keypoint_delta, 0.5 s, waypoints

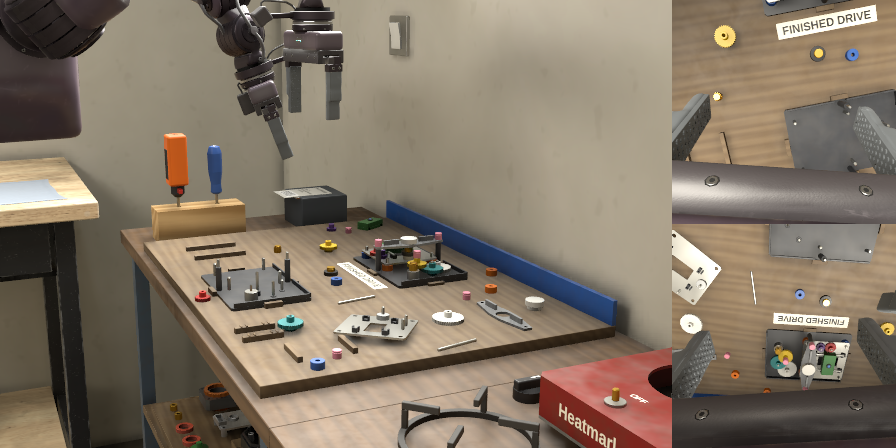R -37 158 1430, 0 100 0, -52 0 85, 110. L -95 244 1589, 34 94 4, 12 0 -99, 110. Base. Camera 487, 0 24 97, 100 1 0

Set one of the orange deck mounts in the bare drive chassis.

R497499499501499499501499500 L497499499501499500501499500 B508497509
